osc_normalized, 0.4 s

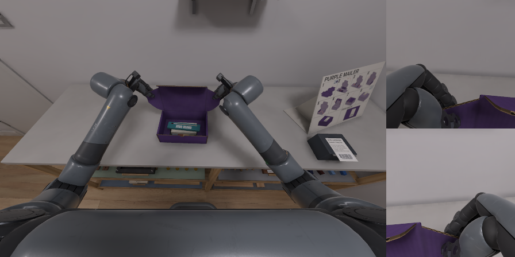R 601 -105 996, 26 51 -82, 90 -44 0, 0, tips 16 38 123, 24 52 124, 6 55 124, -14 59 121. L 613 198 996, 22 -53 -82, -93 -38 0, 0, tips 16 -38 123, 24 -52 124, 6 -56 125, -14 -60 121. Base. Head 0 55. Camera 123 0 1406, 57 0 -82, 0 -100 0

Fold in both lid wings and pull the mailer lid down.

[-0.137, 0.087, 0.001, 0.012, 0.001, -0.323, 1.00, 0.000, 0.000, 0.000, 0.000, -0.008, -0.001, 0.000, -0.007, -0.001, 0.000, -0.006, -0.006, -0.147, -0.072, 0.004, 0.002, -0.009, 0.324, 1.00, 0.005, -0.014, -0.005, 0.000, 0.017, -0.004, 0.000, 0.017, -0.006, 0.000, 0.011, -0.004, 0.000, 0.000, 0.000, 0.000, 0.000]
